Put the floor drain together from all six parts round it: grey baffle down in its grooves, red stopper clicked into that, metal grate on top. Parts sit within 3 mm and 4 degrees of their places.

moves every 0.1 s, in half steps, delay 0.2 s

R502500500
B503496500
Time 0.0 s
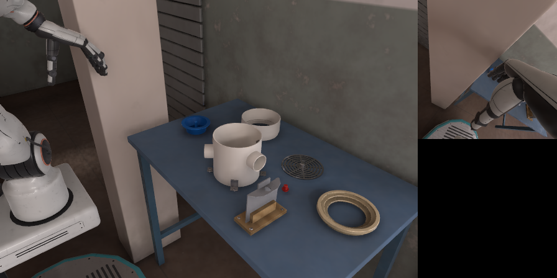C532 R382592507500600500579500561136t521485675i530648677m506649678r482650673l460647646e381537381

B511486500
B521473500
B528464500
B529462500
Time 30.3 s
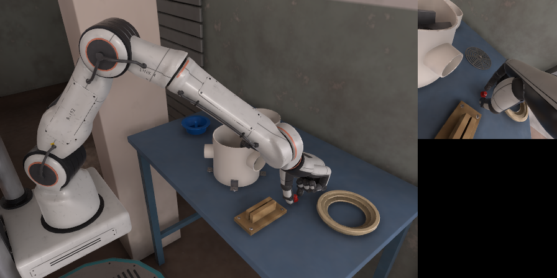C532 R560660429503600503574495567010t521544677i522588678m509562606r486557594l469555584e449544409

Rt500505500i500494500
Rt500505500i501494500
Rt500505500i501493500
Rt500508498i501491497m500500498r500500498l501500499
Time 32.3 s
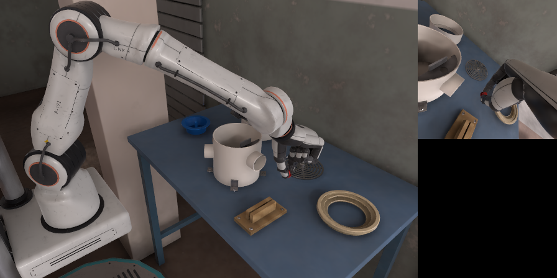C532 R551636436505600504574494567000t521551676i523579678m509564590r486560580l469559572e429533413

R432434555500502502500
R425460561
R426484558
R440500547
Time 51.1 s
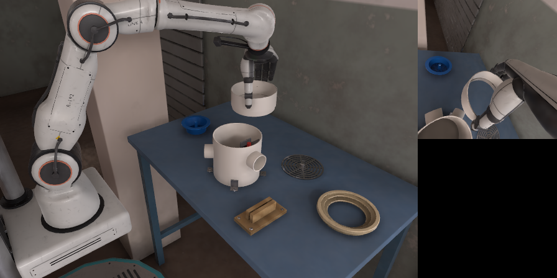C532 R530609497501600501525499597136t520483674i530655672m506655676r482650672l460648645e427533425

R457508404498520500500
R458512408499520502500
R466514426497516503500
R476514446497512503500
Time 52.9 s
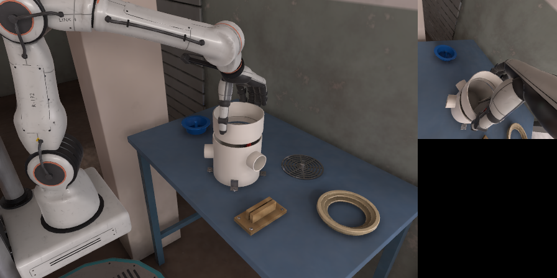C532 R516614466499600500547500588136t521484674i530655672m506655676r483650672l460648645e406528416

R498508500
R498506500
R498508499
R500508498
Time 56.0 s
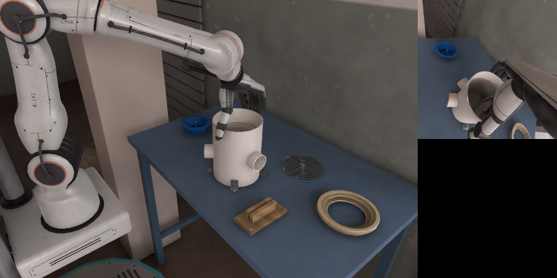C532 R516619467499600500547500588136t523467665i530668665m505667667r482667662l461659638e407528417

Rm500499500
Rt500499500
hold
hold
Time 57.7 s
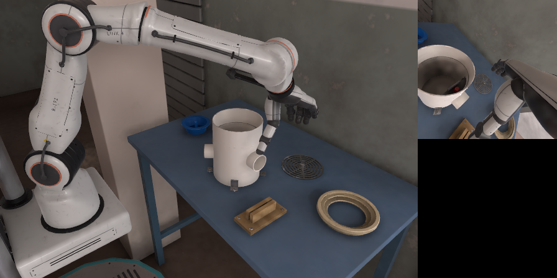C532 R550622443498600500560501580136t521459661i530672659m505673661r482674656l459670627e435535414

R575558446499512496500
R575558446499512496500
R573556446499510496500
R573556448499510496500
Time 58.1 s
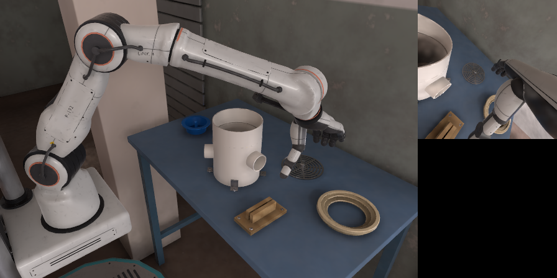C532 R567635432498600500566501575136t521459661i530672659m505673661r482674656l459670627e450544411

R573556448499510496500
R572554450499510496500
R564548452499510496500
R549538465499508496500
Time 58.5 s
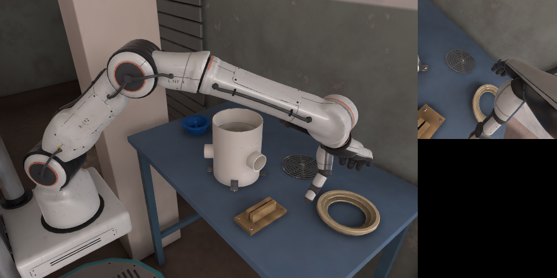C532 R583647421498600500571501570136t521459661i530672659m505673661r482674656l459670627e464558406

R531524477
R516510490
hold
R498498500
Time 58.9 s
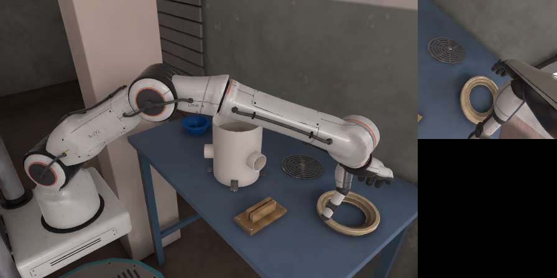C532 R591653415499600500573501568136t521459661i530672659m505673661r482674656l459670627e471567403

hold
hold
hold
hold
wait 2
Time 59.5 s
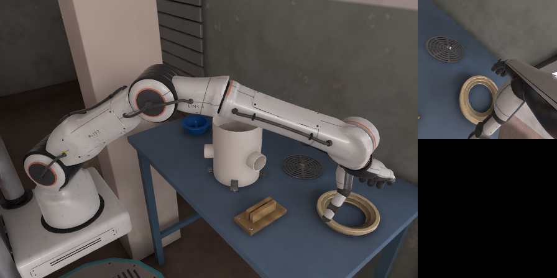C532 R591653415500600499573501568136t521459661i530672659m505673661r482674656l459670627e470566403

R499496502
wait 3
R497518503502502500500
R497536503
R499544502
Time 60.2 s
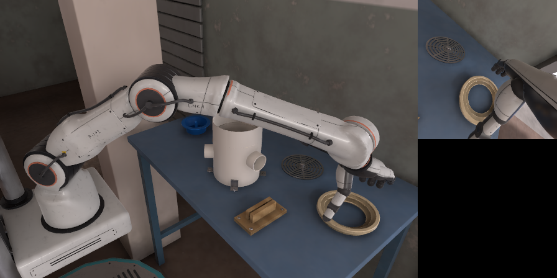C532 R591653415500600500574500568136t521459661i530672659m505673661r482674656l459670627e470566404

R498534500
R496518501
hold
hold
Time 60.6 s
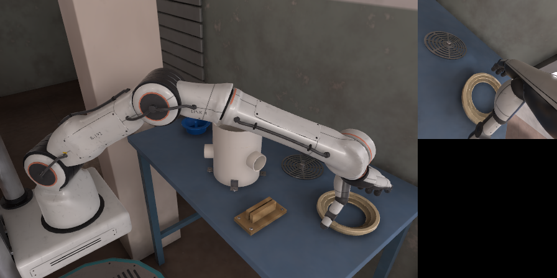C532 R591662416499600500574500567136t521459661i530672659m505673661r482674656l459670627e472569403

Rt500503502i500498502m500497503r500496503
Rt500506503i500496504m500495505r500494505l501498502
Ri500496504m500495504
Rt500505501i500495504m500494504r500495504
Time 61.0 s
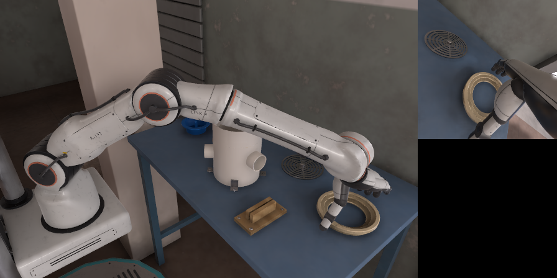C532 R591662416500600500574500567136t521460661i530671661m505672662r482672657l459670627e472569403

Rt500504502i500495504m500494504r500495504l500498502
Rt500504502i500495504m500495504r500495504
Rt501504503i500495504m500495504r500495504l500498502
Rt500502502i500495504m500495504r500495504l501498502
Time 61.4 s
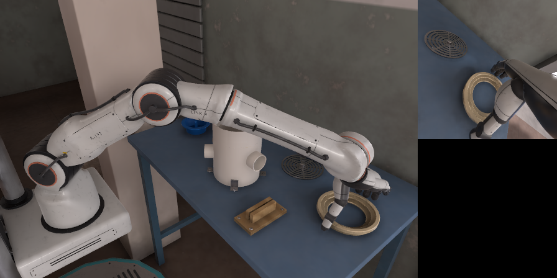C532 R591662416500600500574500567136t521467664i530665666m505664668r482665663l460667630e472569403

Ri500495504m500495504r500494504l501498502
Rt500502501i500494504m500495503r500494504l500497503
Rt500503502i500493504m500494503r500494503l500497503
Rt501504503i500493504m500499500r500494503l500497503
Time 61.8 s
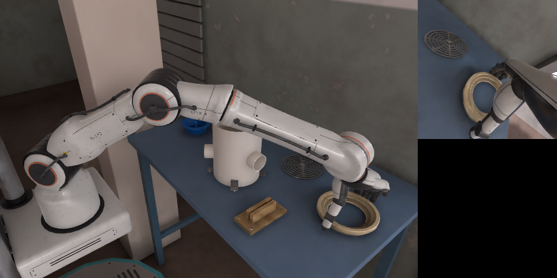C532 R591662416500600500574500567136t521470667i530659671m506659673r482658668l460665632e472569403

Rt501504502i500493504r500494503l500495504
Rt500503500i500497501m500498500l500492506
Rt500511503i500492502m500494502l500489508
Rt500520505i500487503m500492502l500489508
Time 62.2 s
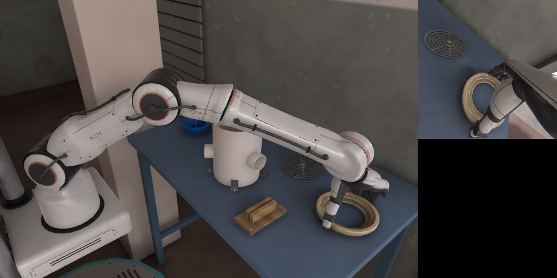C532 R591662416500600500574500567136t521473669i530655674m506657674r482651672l460659637e472568403

Rt500522506i499486504m500492502r500499500
Rt498519504i499485504r500494501
Ri499484505m500490502
Rt497517503i499483505
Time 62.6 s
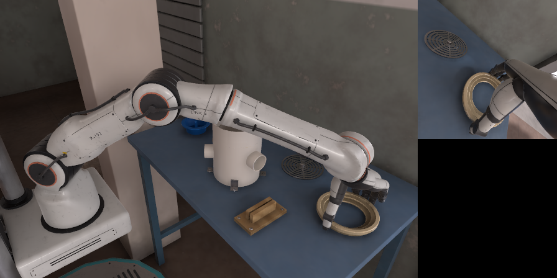C532 R591662416500600500574500567136t523478671i530655674m505656674r482652672l460646646e472569403

Rm501489502r501494501
R499496502
R497482503t495516503
R491464506
R478438512
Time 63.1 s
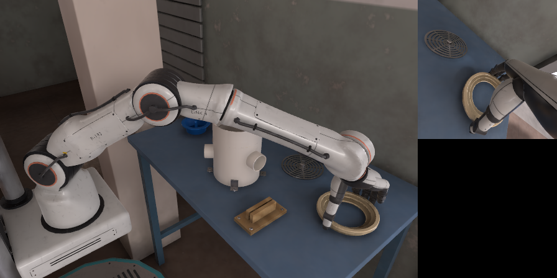C532 R591661416499600500574501567136t523478672i530656673m506656674r482651672l460645647e472568404

R466424521500498498500
R456420530500496500500t495515502r502495501
R447420536
R442420540500496502500
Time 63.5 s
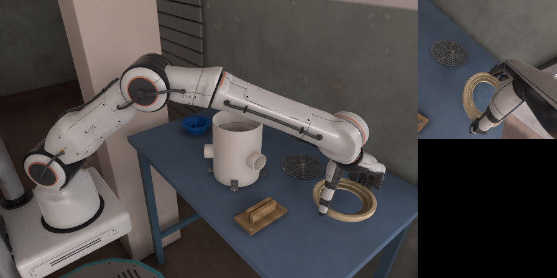C532 R585647420501600500573499568136t522478672i530655674m506656674r482652672l460645647e464558406

R440420540
R440418540500496502500
R440418540500494502500
R440420540t495514502i499482505r501493502
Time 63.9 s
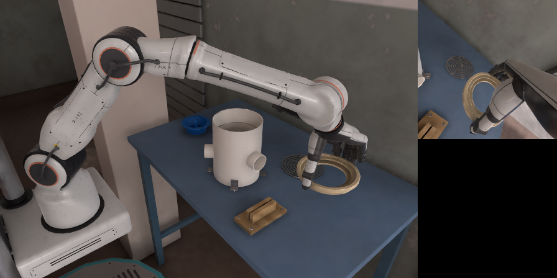C532 R573630428501600500572499570136t521478672i530655673m506657674r483652671l460645647e451545410

R438422541500496502500
R437424543500496502500
R433428546500496502500
R426440550500494502500
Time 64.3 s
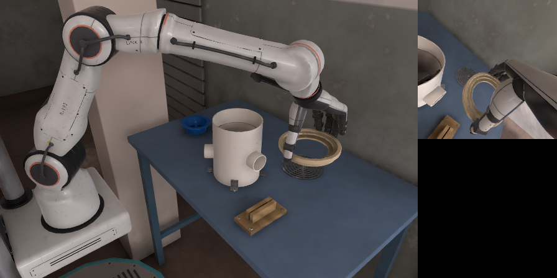C532 R560614437501600500569499572136t521478671i531655674m506656675r483652672l460645647e437537413

R421458553500494502500t496513502r501492502
R417476556500494502500
R416490557500494502500
R414498559500494502500
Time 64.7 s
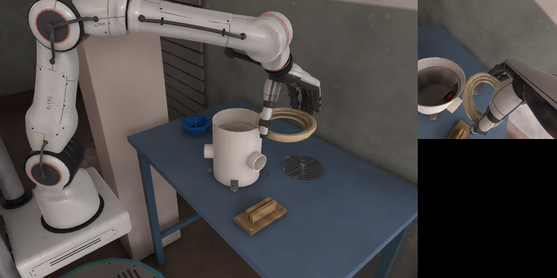C532 R543605448502600501567499574136t521477671i531654674m506656675r483651672l460645647e421530416

R414498559500494502500
R417500556500494502500
R424504551500494502500
R444506537
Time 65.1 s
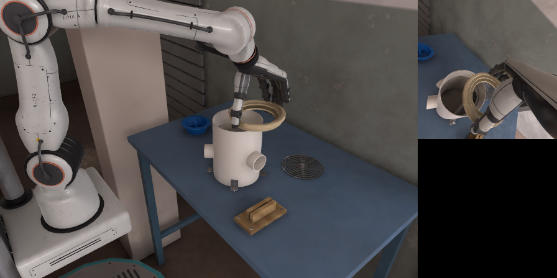C532 R525605461502600500564499577136t521477671i531654674m506656675r483651672l460645647e405528416

R463504524500496502500
R483502513t496512502i498483505
hold
hold
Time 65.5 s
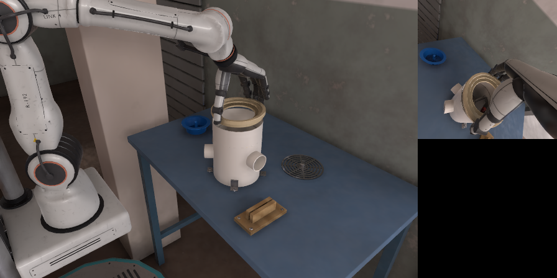C532 R516606467501600500562499579136t521477671i530654674m506656675r483651672l460645647e399527415

R500498498
hold
hold
hold
Rt497513502r501492502
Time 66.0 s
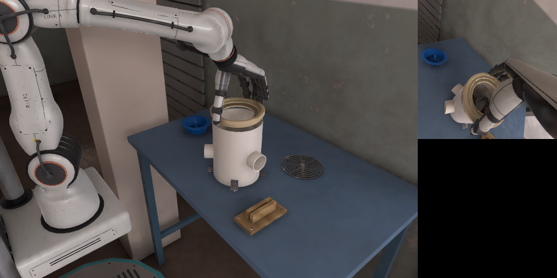C532 R516606467501600501562499579136t521476671i530654674m506655675r482650672l460645647e399527415

hold
R500498498
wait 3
R500500500
R500504502
R501508504499500502500
R503510503
R503508503498500500500t498513502r502492502
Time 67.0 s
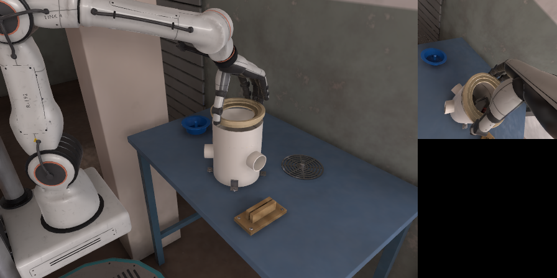C532 R516607467500600500562499579136t521476671i530654674m506655675r482650672l460645647e400527416

R501508504
R500508502
R500510500m500491501r501490503
R498508499
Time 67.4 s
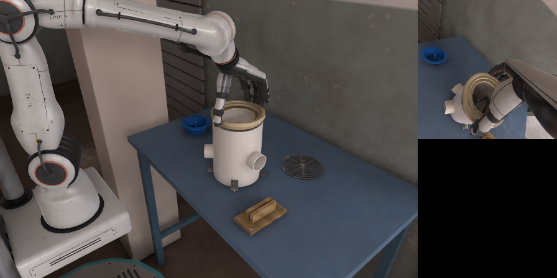C532 R517610468499600499562501579136t522476671i530654674m506655675r483650672l460645647e402527416

R498508499
R500508498
R500510498
R498510500
